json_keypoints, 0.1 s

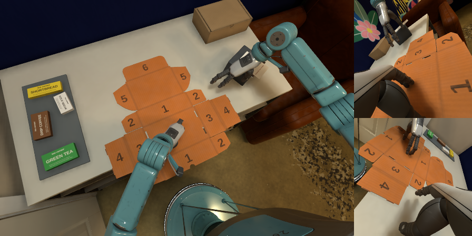R 559 -298 828, -6 -24 -97, 26 93 -25, 93, tips 19 26 124, 25 120 118, 4 147 107. L 458 23 768, 0 1 -100, -57 82 1, 92, tips 15 7 125, 21 -99 126, 4 -101 125. Base. Camera 345 125 1454, 25 -20 -95, -43 -90 8
{"right": {"points": [566.6, -268.8, 944.0, 544.4, -350.6, 842.1, 573.2, -245.6, 813.7], "thumb": [19.2, 25.9, 124.5], "index": [24.7, 119.9, 117.6], "middle": [4.4, 146.9, 107.0]}, "left": {"points": [457.9, 22.6, 887.6, 425.4, 69.3, 768.0, 489.7, -22.8, 767.3], "thumb": [15.2, 7.2, 124.5], "index": [20.7, -98.8, 126.4], "middle": [4.1, -101.4, 125.1]}, "base": [0.0, 0.0, 0.000]}

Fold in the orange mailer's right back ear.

{"right": {"points": [566.8, -268.9, 943.9, 544.1, -352.3, 842.4, 573.8, -244.0, 813.2], "thumb": [18.9, 25.3, 125.0], "index": [24.7, 127.9, 112.1], "middle": [4.4, 151.9, 103.4]}, "left": {"points": [458.4, 22.3, 886.9, 425.4, 69.5, 767.4, 490.0, -23.1, 766.4], "thumb": [15.4, 7.3, 124.5], "index": [20.8, -101.5, 126.0], "middle": [3.9, -101.9, 125.2]}}
